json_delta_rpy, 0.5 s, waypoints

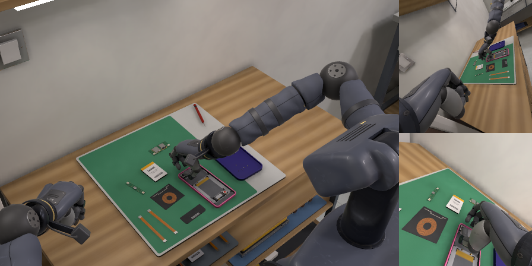R 590 -19 823, 8 11 -99, 99 10 10, 6, tips 17 32 106, 18 62 108, 6 43 74, -10 40 66, -22 39 59. L 479 330 999, 17 -23 -96, -59 75 -29, 0, tips 21 -44 80, 17 -48 125, 6 -44 74, -10 -40 66, -22 -39 60. Base. Camera -167 533 1796, 59 -47 -66, -61 -79 2

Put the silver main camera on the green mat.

{"right": {"position": {"x": -2.2, "y": -1.8, "z": -14.4}, "rotation": {"roll": 0.0, "pitch": 0.1, "yaw": 0.1}, "thumb": {"thumb_x": 0.2, "thumb_y": -0.4, "thumb_z": 0.4}, "index": {"index_x": -0.4, "index_y": 0.1, "index_z": -0.1}, "middle": {"middle_x": -0.1, "middle_y": 0.0, "middle_z": 0.1}, "ring": {"ring_x": 0.1, "ring_y": 0.2, "ring_z": 0.4}, "little": {"little_x": 0.2, "little_y": 0.0, "little_z": 0.0}}, "left": {"position": {"x": -0.6, "y": -0.1, "z": 0.2}, "thumb": {"thumb_x": 0.0, "thumb_y": -0.1, "thumb_z": -0.2}, "index": {"index_x": -0.1, "index_y": -0.6, "index_z": 0.0}, "middle": {"middle_x": -0.1, "middle_y": 0.3, "middle_z": -0.5}, "ring": {"ring_x": 0.0, "ring_y": -0.2, "ring_z": 0.1}, "little": {"little_x": 0.2, "little_y": 0.1, "little_z": 0.7}}}
